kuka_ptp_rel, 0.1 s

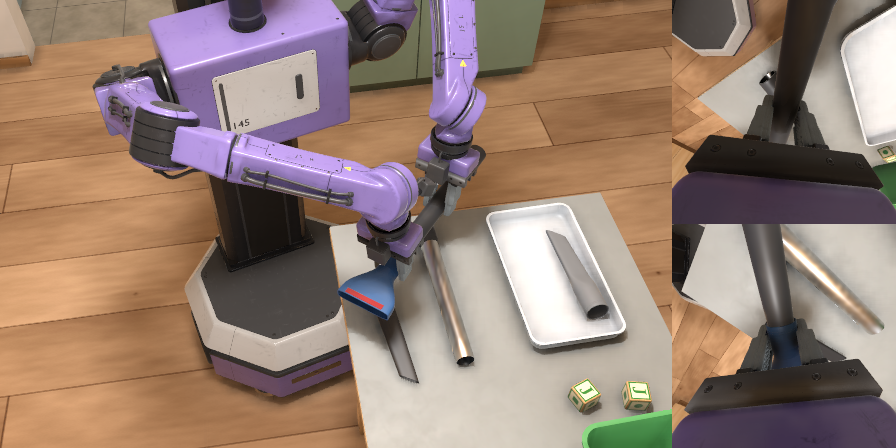R joints 118 0 63 68 108 89 -94, 513 75 97, -7 12 -99, 83 56 1, 35. L joints 170 15 9 124 -2 -51 -26, 422 211 100, 7 -11 -99, 83 55 0, 31. Torso joints 577. Base. Camera 1190 -280 1111, -60 23 -76, 39 92 -3

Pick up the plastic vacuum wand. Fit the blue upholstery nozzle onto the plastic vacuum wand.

R: PTP_REL {A1 0.13, A2 -0.45, A3 0.27, A4 0.11, A5 0.05, A6 -0.06, A7 0.62}
R: GRIP(25.3)
L: GRIP(0.2)
